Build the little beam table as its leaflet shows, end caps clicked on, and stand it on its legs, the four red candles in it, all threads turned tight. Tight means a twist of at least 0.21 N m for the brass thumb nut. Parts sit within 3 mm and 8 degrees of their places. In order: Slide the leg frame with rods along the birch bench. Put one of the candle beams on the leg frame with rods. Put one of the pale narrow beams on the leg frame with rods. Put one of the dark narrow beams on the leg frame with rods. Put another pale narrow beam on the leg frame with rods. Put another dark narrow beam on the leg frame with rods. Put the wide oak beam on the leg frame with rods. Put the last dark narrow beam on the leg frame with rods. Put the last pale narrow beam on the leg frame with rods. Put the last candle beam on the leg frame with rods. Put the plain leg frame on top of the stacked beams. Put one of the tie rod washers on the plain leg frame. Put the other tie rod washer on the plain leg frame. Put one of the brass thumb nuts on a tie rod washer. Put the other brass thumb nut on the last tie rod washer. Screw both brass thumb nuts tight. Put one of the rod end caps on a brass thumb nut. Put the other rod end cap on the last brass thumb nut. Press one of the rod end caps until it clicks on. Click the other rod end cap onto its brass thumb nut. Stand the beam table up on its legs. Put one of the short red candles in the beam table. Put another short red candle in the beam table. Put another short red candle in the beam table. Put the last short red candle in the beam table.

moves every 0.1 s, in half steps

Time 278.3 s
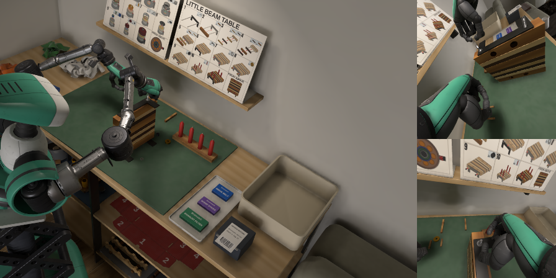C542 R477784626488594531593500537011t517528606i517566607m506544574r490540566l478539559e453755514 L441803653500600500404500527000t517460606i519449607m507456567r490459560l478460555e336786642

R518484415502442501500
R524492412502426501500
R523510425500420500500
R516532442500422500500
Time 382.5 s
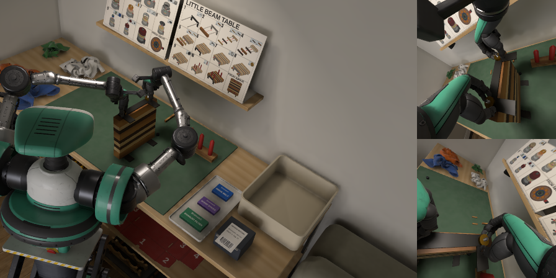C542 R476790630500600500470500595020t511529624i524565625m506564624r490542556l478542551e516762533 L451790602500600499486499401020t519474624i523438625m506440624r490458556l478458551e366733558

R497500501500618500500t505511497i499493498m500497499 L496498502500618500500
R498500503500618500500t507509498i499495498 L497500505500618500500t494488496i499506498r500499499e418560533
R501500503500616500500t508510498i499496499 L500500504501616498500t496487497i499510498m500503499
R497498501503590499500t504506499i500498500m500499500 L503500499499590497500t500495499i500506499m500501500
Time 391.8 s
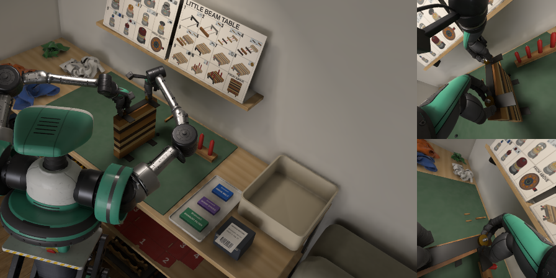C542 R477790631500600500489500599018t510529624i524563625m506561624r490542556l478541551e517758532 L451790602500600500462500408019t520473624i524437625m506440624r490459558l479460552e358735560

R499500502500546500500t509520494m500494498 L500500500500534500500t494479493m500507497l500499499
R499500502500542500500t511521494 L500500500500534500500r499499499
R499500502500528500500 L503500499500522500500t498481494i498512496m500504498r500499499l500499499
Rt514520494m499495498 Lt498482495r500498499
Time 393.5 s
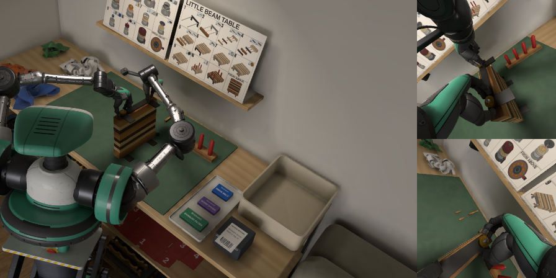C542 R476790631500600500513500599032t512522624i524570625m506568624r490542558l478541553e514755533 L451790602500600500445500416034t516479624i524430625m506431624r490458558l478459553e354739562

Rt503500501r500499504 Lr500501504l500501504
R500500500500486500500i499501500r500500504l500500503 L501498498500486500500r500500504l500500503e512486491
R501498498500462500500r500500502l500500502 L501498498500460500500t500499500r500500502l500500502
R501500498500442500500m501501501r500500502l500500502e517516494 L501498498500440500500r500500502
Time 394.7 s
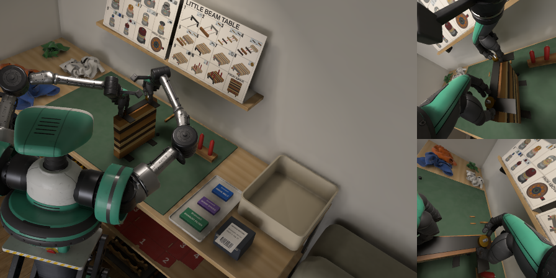C542 R477790631500600500467500594035t515522625i523572625m507572626r490540566l478539559e517760533 L452790602500600500489500401034t515478624i524429626m507428625r490460566l478460559e365733558

R497500501t500503500i500498500m500497500 L500500500t500497500i500502500m500503500
Rt500505499m500498499 Lt500495499i500503499m500503499
Rt500509498i500496499m500496499r500500498l501500499 Lt501487497i499506498m500506498r500500497l501500498
Rt500501500i500499500m500499500r500500501l500500501 Lt501482495i499508498m499507497
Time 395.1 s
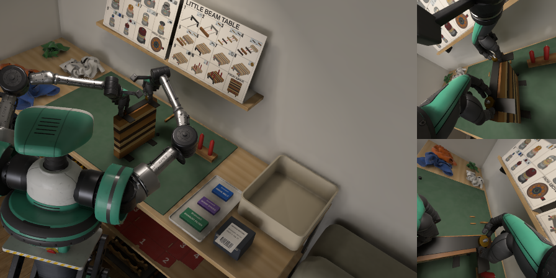C542 R476790631500600500467500594029t515525624i523569625m507569625r490540565l479539559e517760533 L452790602500600500489500401028t515475624i523433625m507432624r490460565l478460559e365733558

Ri500498500m500498500r500500501 Lt502481495i499508499m499507498r500500497l501499497
Ri500497501m500496501 Lt504472490i499511497m499511496r500500497
Ri500496500 Lt505465485i498515495m500514494r500500497l500500498
Ri500495500m500495500 Lt505465484r500500497l500500498
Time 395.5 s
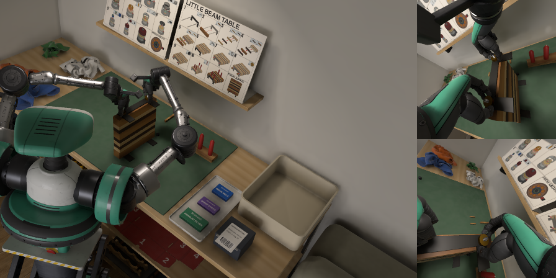C542 R476790631500600501467500594026t515525625i523566626m507565626r490540566l478539560e517760533 L452790602500600500489500401019t514471623i523437624m506436623r490460561l479460556e365733558

Rt500509498i500496499m500497498r500500499l501500499 Lt505463483i498517494m500516494r500500497l500500498
Rt502524492i499489496m499490495r500500497l501500498 Ll500499498
Rt504537485i498483494m499484492l501500497 Lr500499497l500499498
Rt505537484i497481493m499483492r500500497 Lm499515493l500499498
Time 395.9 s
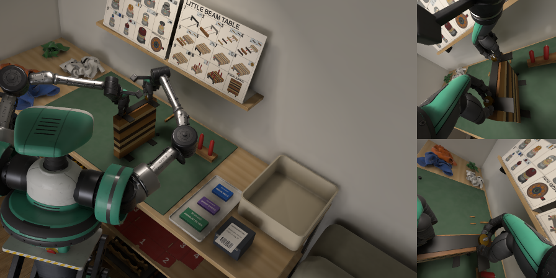C542 R476790631500600500467500594019t515530624i524565625m506562624r490540564l479539558e517760533 L451790602500600500489500401019t515471624i523437624m507437624r490460558l478459553e365733558

Ri497480493r500500497l500500497 Lt504465485i498515495m499514494l500499498
Rt505534485m499485493r500500497 Lt504467486i498514495m499513494r500499499
R498500499500502500500t504531486i497481493m499487494r500500497l500500498 L501500503500502500500t504469487i498513496m499512495
R498500499500512500500t504528489i496483494m499488495r500500497l501501498 L501500503500512500500t504470488i498512496m500511495r499499499
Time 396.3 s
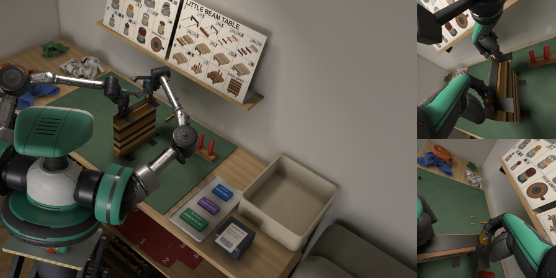C542 R476790631500600501468500595018t515531624i525565625m506561624r491540561l479539555e517760533 L451790602500600500489500401019t514471624i524438624m506437624r490458557l478458551e365733558

R500500500500524500500t503525490i497486495m500490496l501501498 L501500503500526500500t504471489r499499499
R499500502500532500500t504523492i497485495m500491497r500501497l500501498 L501500503500534500500t503472489i498511496m500510496e471506506
R498500503500536500500t505521493i498486496m500491497l500500498 L501500503500536500500
R499500502500536500500t506521493i498488496m500492497l500500498 L501500503500534500500t500472490m500509497r500499500
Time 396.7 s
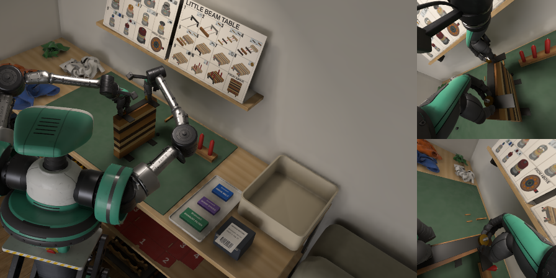C542 R476790631500600501486499599018t511530624i524564625m506562625r491541558l479541553e517758532 L451790602500600500470500405019t518471624i523436625m506438624r490458556l478458551e360734559

R501500503500534500500t508520494i498489497r499501499l500501499 L501500503500534500500t499471489i498513496
R501500503500534500500t509519494i498491497m500493497l500501499 L501500503500536500500t497470488i498514495m500509496
R501500503498534499500t510518495r499501499 L501500503498534499500
R501500503498522499500t511518495r500501499 L501500503499524497500t495472489
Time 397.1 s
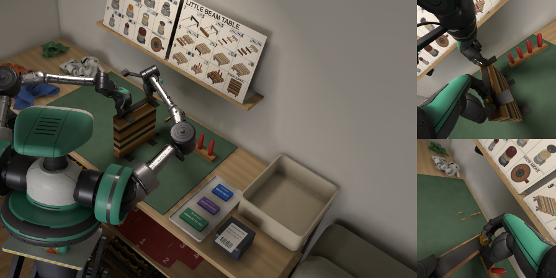C542 R476790631500600500509500600019t510529624i524563625m506562625r490542557l478541551e515756533 L451790602500600500449500414018t520470624i523437624m506437624r490457556l478458551e355738562

R502500501500510500500t511519494r500502499 L501500503501510498500i499512496
hold
Rt509522493i498490497m500491497 Lt494472488
Rt509524492m500490496
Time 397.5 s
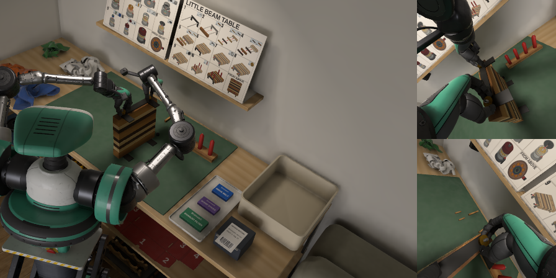C542 R476790631500600501513499599019t513528624i524563625m506563625r490543556l478541551e514756533 L451790602500600500446500416018t519470624i524438624m506437624r490457556l478458551e354739562

Rt509525491i497489496
Rt507521493i497491497m499492496 Lt497477491i498508497m500510496
Rt503509498i499496499m500496499 Lt497490497i499504499m500504498
R501500503t500499500i501500500m500501500 Lt500501500i500499500m500501500
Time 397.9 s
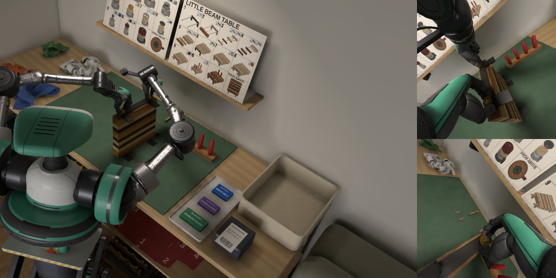C542 R476790631500600501513500599020t513527624i524563625m506563625r490543556l478541551e514756533 L451790602500600500446500416019t518471624i523438624m505436624r490457556l478458551e354739562

Rt500499500i501501500 Lt500501500m500499500
Rt501499500i500502500m500502500 Lt500501500i500498500m500498500
Rt501499500i500503500m500503500 Lt500501500i500497500m500497500
Rt501497500i500505500m500506500 Lt499503500i500495500m500495500
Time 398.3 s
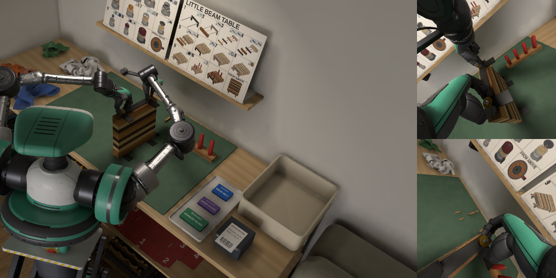C542 R476790631500600500514500599026t513524624i525565625m506565625r490543556l478541551e514756533 L452790602500600500445500416025t519474624i524435624m505434624r490457556l478458551e354739562

Rt502496500i500506500m500507500r500499502l501498503 Lt498504500i500494501r500500503l500500503
Ri499505500r500498506l500498505 Lt496504500i500495501m501496501r500501504l501502505
Rt502499500r500498504l500499504 Lr500502507l501503505
R500500500500498500500t501501500r500498506l500499502 L498498499500498500500t498501500i500498500l501502504
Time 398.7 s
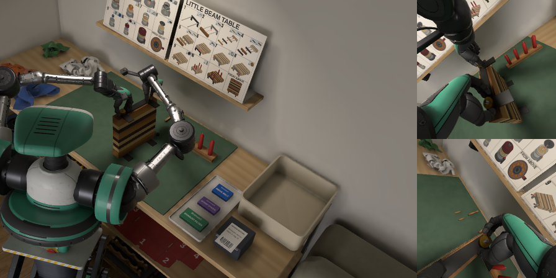C542 R476790631500600500514500599035t515521624i524571625m507571625r490541561l478540555e514756533 L452790602500600500445500416034t515478624i524430625m506429625r490459562l479460556e354739562

R501500498500478500500r500499505l500500502 L498498499500480500500t499500500r500500503l500500502
R501498498500454500500e514510492 L500498500500454500500r500500502l500500502e535472484
R501498498500438500500 L503500499500436500500r500500502l500500502
R501498498500434500500r500500501l501500502 L504498498500434500500r500501503
